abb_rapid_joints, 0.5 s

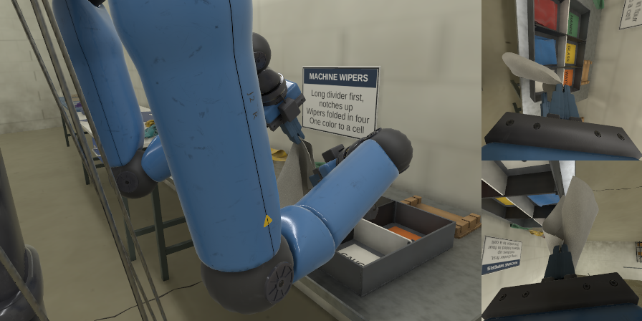R joints -13 4 103 55 -80 -78, 479 58 244, 14 86 -49, -98 5 -20, 3. L joints -30 2 137 -27 -108 -78, 458 108 338, 60 16 -79, 80 -10 59, 2. Torso joints 816. Base. Camera -21 -483 512, 47 83 -29, 86 -51 -5
T_ROB_R: MoveAbsJ [-12.7,3.8,102.6,55.0,-79.9,-78.0], vmax, fine, tool0;
T_ROB_R: g_MoveTo 2.7;
T_ROB_L: MoveAbsJ [-30.3,1.5,137.5,-27.4,-107.9,-78.2], vmax, fine, tool0;
T_ROB_L: g_MoveTo 2.3;
Set_torso [815.6];
Set_base [0.0,0.0,0.0];

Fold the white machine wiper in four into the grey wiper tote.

T_ROB_R: MoveAbsJ [-16.8,0.4,117.9,35.3,-83.1,-69.7], vmax, fine, tool0;
T_ROB_R: g_MoveTo 0.0;
T_ROB_L: MoveAbsJ [-22.9,-1.9,142.3,-12.6,-103.5,-79.3], vmax, fine, tool0;
T_ROB_L: g_MoveTo 0.0;
Set_base [-0.1,0.0,0.0];
